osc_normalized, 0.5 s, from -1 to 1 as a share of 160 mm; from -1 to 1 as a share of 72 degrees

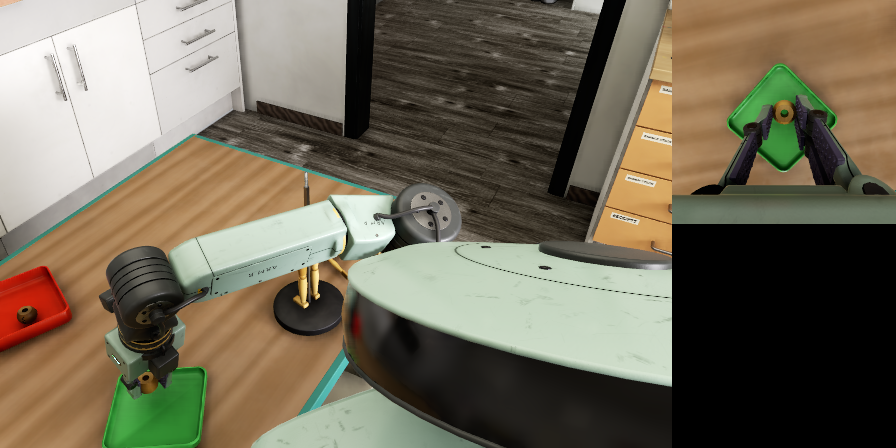R 561 278 60, 27 15 -95, 49 -87 0, 28. Base. Camera 2 191 741, 74 -26 -62, -32 -95 1

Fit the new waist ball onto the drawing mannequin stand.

[0.135, -0.447, 0.530, 0.006, -0.011, -0.036, 0.68, 0.000, 0.000, 0.000]
